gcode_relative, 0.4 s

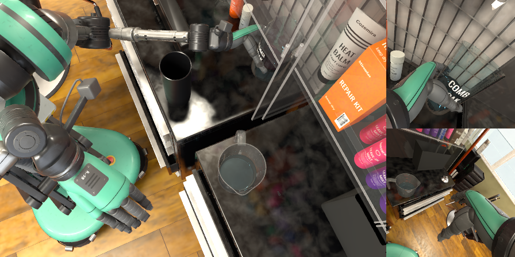R 426 72 386, 0 0 -100, 100 0 0, 96, tips 15 -12 123, 21 106 124, 4 106 125, -13 107 122, -28 104 102. L 470 618 115, 92 5 -38, 6 -100 1, 94, tips 12 10 123, 20 -99 125, 4 -98 125, -13 -98 121, -28 -92 108. Camera 577 78 1030, -17 24 -96, 81 59 1

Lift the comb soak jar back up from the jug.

T2 G91 G1 X10.4 Y-1.9 Z-15.5 A0.1 B-0.1 C1.3 S78.7
T2 M100 (thumb) 2.0 -0.7 -0.1
T2 M100 (little) -1.2 0.5 -0.6
